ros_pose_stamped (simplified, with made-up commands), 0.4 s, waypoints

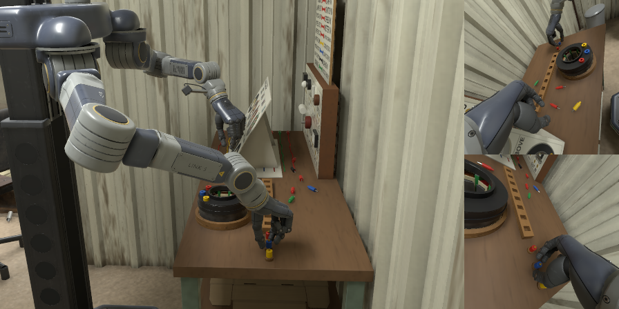R 506 -204 28, 0 0 -100, 70 71 0, 23, tips 15 28 125, 24 65 125, 6 66 125, -9 40 66, -21 39 60. L 384 189 138, 0 0 -100, -71 70 0, 10, tips 15 -29 125, 15 -65 126, 6 -43 74, -10 -40 66, -21 -39 60. Base. Camera 489 -1177 583, -6 94 -33, 100 6 -1
right_pose: {position: {x: 0.5062, y: -0.2038, z: 0.0275}, orientation: {x: 0.380, y: 0.925, z: -0.001, w: 0.002}}
right_gripper: {position: 0.0227}
right_thumb: {thumb_x: 0.0152, thumb_y: 0.0278, thumb_z: 0.1246}
right_index: {index_x: 0.0237, index_y: 0.0655, index_z: 0.1254}
right_middle: {middle_x: 0.0062, middle_y: 0.0656, middle_z: 0.1253}
right_ring: {ring_x: -0.0095, ring_y: 0.0401, ring_z: 0.0659}
right_little: {little_x: -0.0214, little_y: 0.0390, little_z: 0.0596}
left_pose: {position: {x: 0.3835, y: 0.1885, z: 0.1380}, orientation: {x: -0.385, y: 0.923, z: 0.000, w: 0.001}}
left_gripper: {position: 0.0103}
left_thumb: {thumb_x: 0.0150, thumb_y: -0.0286, thumb_z: 0.1246}
left_index: {index_x: 0.0150, index_y: -0.0645, index_z: 0.1256}
left_middle: {middle_x: 0.0062, middle_y: -0.0433, middle_z: 0.0741}
left_ring: {ring_x: -0.0099, ring_y: -0.0404, ring_z: 0.0658}
left_little: {little_x: -0.0210, little_y: -0.0387, little_z: 0.0598}
base: {forward: 0.0000, left: 0.0000, turn_left: 0.000}

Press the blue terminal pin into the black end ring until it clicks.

right_pose: {position: {x: 0.5061, y: -0.2038, z: 0.0259}, orientation: {x: 0.380, y: 0.925, z: -0.001, w: 0.002}}
right_gripper: {position: 0.0142}
right_thumb: {thumb_x: 0.0152, thumb_y: 0.0333, thumb_z: 0.1246}
right_index: {index_x: 0.0237, index_y: 0.0610, index_z: 0.1254}
right_middle: {middle_x: 0.0062, middle_y: 0.0611, middle_z: 0.1253}
right_ring: {ring_x: -0.0095, ring_y: 0.0401, ring_z: 0.0661}
right_little: {little_x: -0.0212, little_y: 0.0390, little_z: 0.0597}
left_pose: {position: {x: 0.3835, y: 0.1886, z: 0.1379}, orientation: {x: -0.385, y: 0.923, z: -0.001, w: 0.001}}
left_gripper: {position: 0.0108}
left_thumb: {thumb_x: 0.0150, thumb_y: -0.0291, thumb_z: 0.1246}
left_index: {index_x: 0.0157, index_y: -0.0649, index_z: 0.1256}
left_middle: {middle_x: 0.0066, middle_y: -0.0435, middle_z: 0.0743}
left_ring: {ring_x: -0.0099, ring_y: -0.0405, ring_z: 0.0651}
left_little: {little_x: -0.0207, little_y: -0.0386, little_z: 0.0599}
base: {forward: 0.0000, left: -0.0001, turn_left: 0.000}
